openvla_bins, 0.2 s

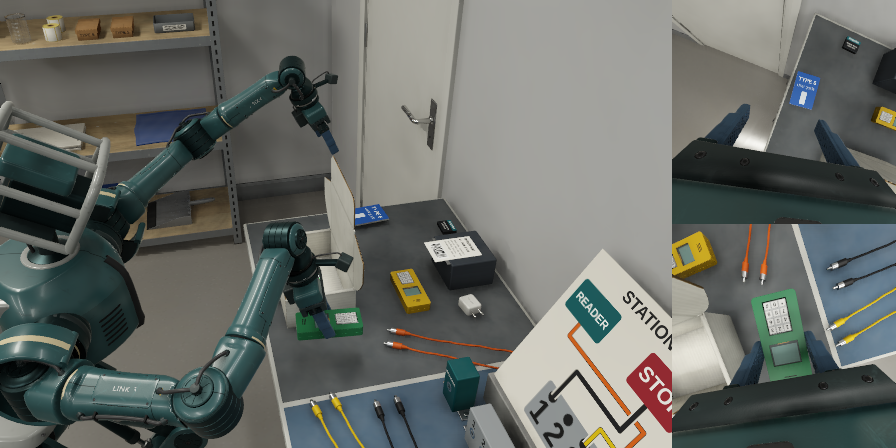R -18 184 1176, 34 75 56, 12 56 -82, 55. L -25 -214 1560, 37 66 65, 37 54 -76, 91. Base. Camera 1796, 0 -82 -57

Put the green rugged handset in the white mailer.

117 109 140 128 124 125 104 128 128 128 128 128 128 211 128 128 128
